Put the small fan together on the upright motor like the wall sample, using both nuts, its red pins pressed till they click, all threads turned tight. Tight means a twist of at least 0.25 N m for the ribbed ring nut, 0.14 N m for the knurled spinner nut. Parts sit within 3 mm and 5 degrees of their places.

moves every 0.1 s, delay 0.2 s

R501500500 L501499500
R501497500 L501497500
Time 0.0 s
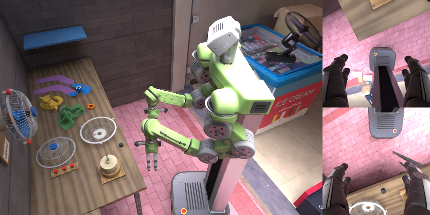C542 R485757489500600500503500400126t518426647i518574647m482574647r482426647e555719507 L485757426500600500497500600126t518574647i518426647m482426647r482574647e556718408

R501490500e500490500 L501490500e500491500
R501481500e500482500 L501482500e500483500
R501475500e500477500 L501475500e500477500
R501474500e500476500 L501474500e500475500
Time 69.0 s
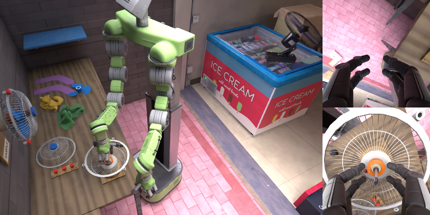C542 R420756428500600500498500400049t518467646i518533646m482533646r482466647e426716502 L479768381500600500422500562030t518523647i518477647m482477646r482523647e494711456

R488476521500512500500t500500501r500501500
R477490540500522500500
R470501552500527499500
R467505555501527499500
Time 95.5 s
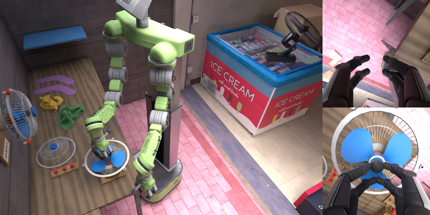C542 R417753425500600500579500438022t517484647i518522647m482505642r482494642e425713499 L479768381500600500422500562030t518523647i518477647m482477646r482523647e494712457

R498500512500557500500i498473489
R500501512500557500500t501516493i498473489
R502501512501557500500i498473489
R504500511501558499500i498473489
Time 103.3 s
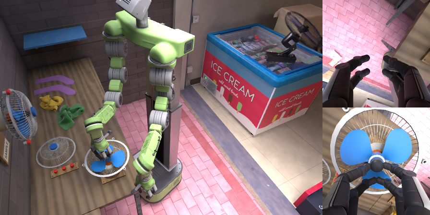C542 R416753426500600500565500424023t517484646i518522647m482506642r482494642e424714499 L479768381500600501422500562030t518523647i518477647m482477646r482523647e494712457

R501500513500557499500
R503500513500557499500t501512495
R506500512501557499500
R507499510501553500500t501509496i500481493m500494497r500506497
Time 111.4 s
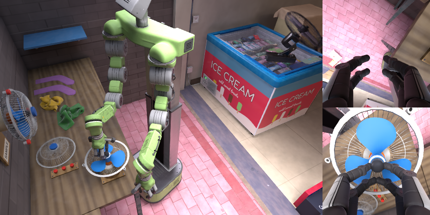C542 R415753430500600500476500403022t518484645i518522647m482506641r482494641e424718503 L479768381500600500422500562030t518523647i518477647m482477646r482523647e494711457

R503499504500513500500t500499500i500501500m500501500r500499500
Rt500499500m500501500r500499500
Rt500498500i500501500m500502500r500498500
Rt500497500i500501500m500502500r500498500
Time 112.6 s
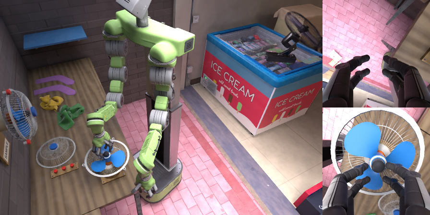C542 R417754432500600500451500413037t518475647i518528646m482524646r482476646e425718503 L479768381500600500422500562030t518523647i518477647m482477646r482523647e494711457

R498499493500444500500m500501500
R500499493500443500500
R501499493500443500500
R503499494500444500500
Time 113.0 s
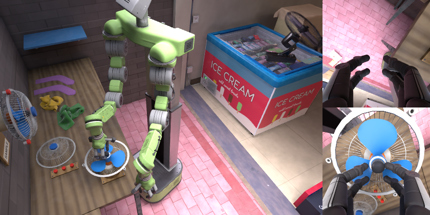C542 R416753428500600500519500402037t518474647i518527646m482525647r482474646e424715501 L479768381500600500422500562030t518523647i518477647m482477646r482523647e494711456

R505499494500444500500
R507499495499444500500i500499500
R507499497499444500500
R508499499500444500500
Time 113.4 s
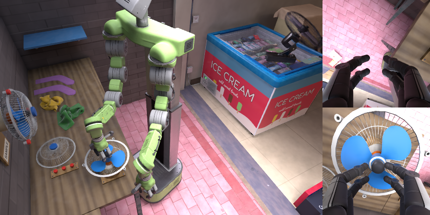C542 R417754425500600501585501447036t518474647i518527646m482526646r482474646e425712499 L479768381500600500422500562030t518523647i518477647m482477646r482523647e494711457

R509499500500444500500
R509499502500443500500
R509499504500443500500
R508499505500444500500
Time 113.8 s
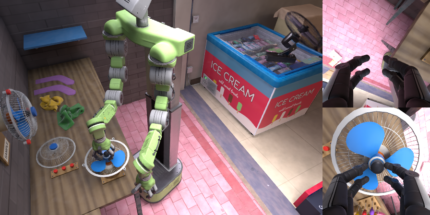C542 R421753424500600500597500526036t518474647i518526646m482526646r482474646e427709499 L479768381500600500422500562030t518523647i518477647m482477646r482523647e494711457

R507499507500444500500
R506499509500443499500
R505499510500444499500
R503499510500444500500
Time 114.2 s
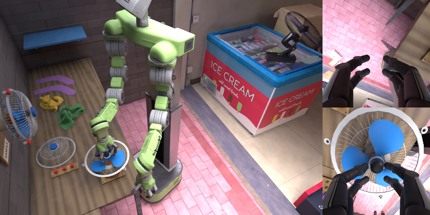C542 R424753426500600500547500588036t518474647i518526646m482526646r482474646e428707502 L479768381500600500422500562030t518523647i518477647m482477646r482523647e494711456

R501499510500444500500
R499500510500444500500
R497499510499444500500
R495499509500444500500
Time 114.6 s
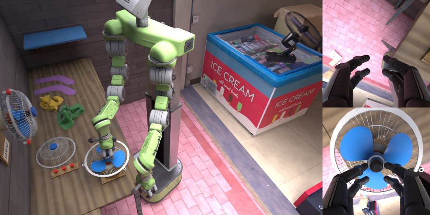C542 R425753430500600500458500591036t518474647i518526646m482526646r482474646e428705506 L479768381500600500422500562030t518523647i518477647m482477646r482523647e494711456

R494499508500443500500
R493499507500443500500
R492500506500443500500
R491500504500443500500
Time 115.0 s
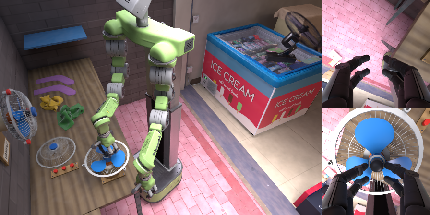C542 R423753433500600500408500540036t518474647i518526646m482526646r482474646e427702509 L479768381500600500422500562030t518523647i518477647m482477646r482523647e494711456

R492499502500448500500t500503500i500498500m500497500r500503500
R495499501500467500500t500508500i500492500m500492500r500508500
R498499501500487500500t500507500i500494500m500494500r500506500
Rt500502499i500494498m500495498r500505498
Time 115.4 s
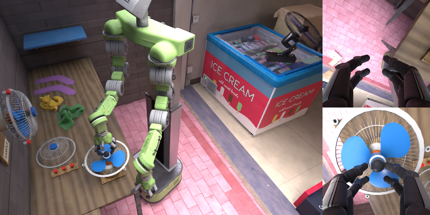C542 R419753434500600500406500465034t518476647i518525647m482524646r482476646e426699510 L479768381500600500422500562030t518523647i518477647m482477646r482523647e494711456

Rt500505497i500486495m500490496r500510496
Rt500510495i500478491m500483492r500517492
Rt500511495m500485493r500515493
Rt500513496i500476491m500487495r500513495
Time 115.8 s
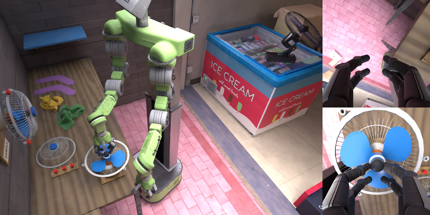C542 R419753433500600500408500461024t518482645i518522646m482511643r482489643e426699510 L479768381500600500422500562030t518523647i518477647m482477646r482523647e494711456

Ri500476491m500492498r500508498
hold
R501499502
Ri500475490
hold
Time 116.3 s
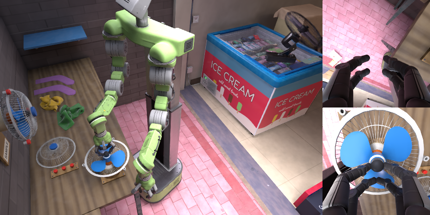C542 R419753433500600500408500461022t518483645i518522646m482506641r482494641e426699510 L479768381500600500422500562030t518523647i518477647m482477646r482523647e494711457

R502499502500503500500t500515493i500470487m500488494r500512494
R505499502500522500500t500525487i500459477m500477485r500523485
R508499502500544500500t500526486i500457475m500475484r500525484
R510499500499555500500t501528485i500455474m500473483r500527483
R510499498499557500500
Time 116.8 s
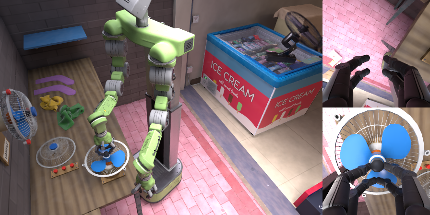C542 R420753434500600500400500491021t518484645i518521646m482505641r482495641e427700510 L479768381500600500422500562030t518523647i518477647m482477646r482523647e494711456

R508499497500556500500
R507499495500556500500
R505499493500557500500
R503499493500557500500
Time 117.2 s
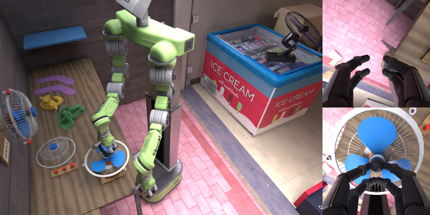C542 R424753432500600500426500567021t519484645i518521646m482505641r482495641e428704508 L479768381500600500422500562030t518523647i518477647m482477646r482523647e494711456

R501499492499557500500
R499499493499557500500
R497499493500557500500
R495499494500556500500
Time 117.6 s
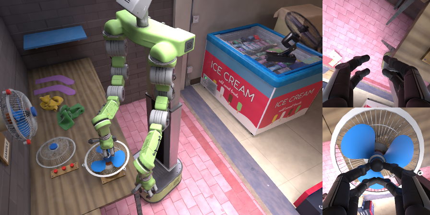C542 R425753428500600500499500600021t519483645i518520646m482505641r482495641e428707504 L479768381500600500422500562030t518523647i518477647m482477646r482523647e494711456

R493499495500557501500
R491499497500557501500
R490499499500557500500
R490499501500556500500
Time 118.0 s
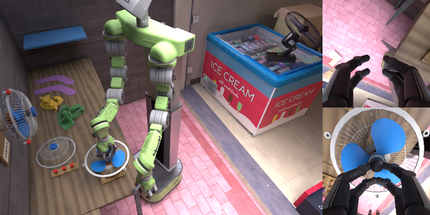C542 R423753424500600500573500569021t519483645i518520646m482505641r482495641e427709500 L479768381500600500422500562030t518523647i518477647m482477646r482523647e494711457

R490499503500556500500
R490499505500557500500
R490499507500557500500
R491499509501557500500
